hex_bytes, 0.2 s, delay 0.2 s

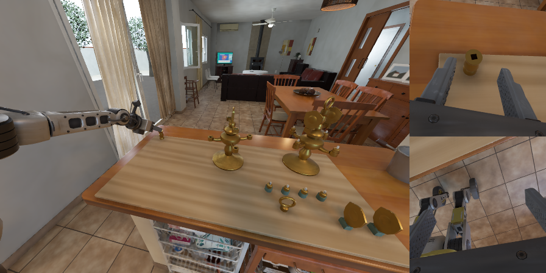R 386 211 86, 0 100 0, 94 0 -35, 110. L -257 331 623, 32 62 72, 91 0 -41, 52. Base. Head 20 31. Camera 429, 0 52 85, 100 0 0

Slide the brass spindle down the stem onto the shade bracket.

8008008008008008000008007F97F880080080087D800800800800800
